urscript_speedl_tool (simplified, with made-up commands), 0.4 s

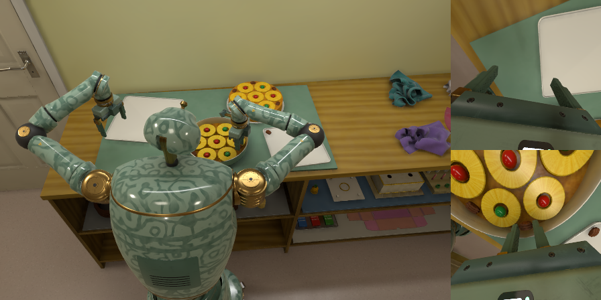R 42 1016 938, 2 100 -1, 44 1 90, 28. L -476 910 960, -1 100 0, 48 0 88, 110. Base. Camera 1078, -1 75 67, 100 2 0

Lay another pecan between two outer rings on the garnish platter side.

right: speedl(in_tool([0.001, 0.000, 0.003, 0.00, 0.00, 0.00]), a=5)
right: rq_move(192)
left: speedl(in_tool([0.000, 0.000, 0.000, 0.00, 0.00, 0.00]), a=5)
left: rq_move(0)
set_base([0.000, 0.000, 0.000])
